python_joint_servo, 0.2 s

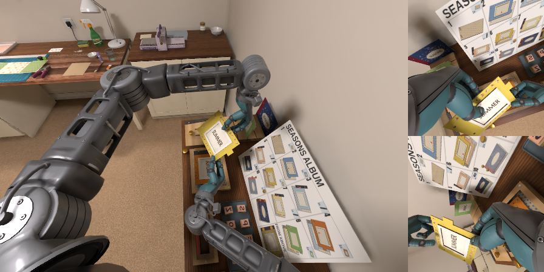R joints 57 -1 -108 96 -30 -75 -120, 429 235 133, 57 75 34, 69 -21 -69, 0, tips 15 41 123, 21 52 125, 7 51 124, -10 42 57. L joints 91 45 -87 86 91 -99 14, 523 262 218, -59 31 -74, -66 33 67, 22, tips 15 -28 125, 24 -65 125, 6 -66 125, -10 -41 64. Torso joints 434. Base. Head 48 55. Camera 209 54 684, 39 43 -82, 74 -67 0
right.servo_j([0.988, -0.009, -1.884, 1.668, -0.524, -1.312, -2.099])
right.gripper.move(0.000)
right.move_thumb(0.015, 0.041, 0.123)
right.move_index(0.021, 0.052, 0.125)
right.move_middle(0.007, 0.051, 0.124)
right.move_ring(-0.010, 0.042, 0.057)
left.servo_j([1.585, 0.786, -1.511, 1.499, 1.591, -1.727, 0.243])
left.gripper.move(0.022)
left.move_thumb(0.015, -0.028, 0.125)
left.move_index(0.024, -0.065, 0.125)
left.move_middle(0.006, -0.066, 0.125)
left.move_ring(-0.010, -0.041, 0.064)
torso.move(0.434)
base.move(0.000, 0.000, 0.000)
head.move(0.832, 0.953)

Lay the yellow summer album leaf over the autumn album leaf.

right.servo_j([0.975, -0.019, -1.887, 1.658, -0.526, -1.314, -2.093])
right.move_thumb(0.019, 0.074, 0.105)
right.move_index(0.019, 0.034, 0.116)
right.move_middle(0.005, 0.036, 0.115)
right.move_ring(-0.010, 0.042, 0.056)
left.servo_j([1.590, 0.782, -1.504, 1.484, 1.592, -1.725, 0.233])
left.gripper.move(0.023)
left.move_thumb(0.015, -0.028, 0.124)
left.move_index(0.023, -0.066, 0.125)
left.move_middle(0.007, -0.066, 0.125)
left.move_ring(-0.010, -0.041, 0.065)
